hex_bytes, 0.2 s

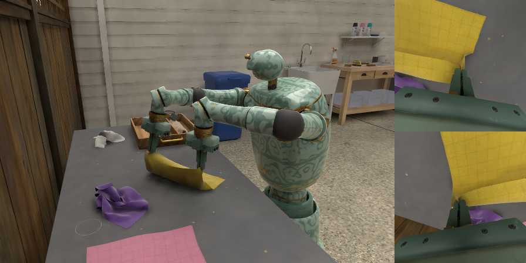R -182 437 1028, -20 98 -7, 83 13 -54, 2. L 12 454 911, -5 100 -2, 84 3 -54, 2. Base. Camera 563, 0 33 94, 100 0 0

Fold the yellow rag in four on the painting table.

86B8418197CB83483AF8A80E8358567D782A85CF8B800800800
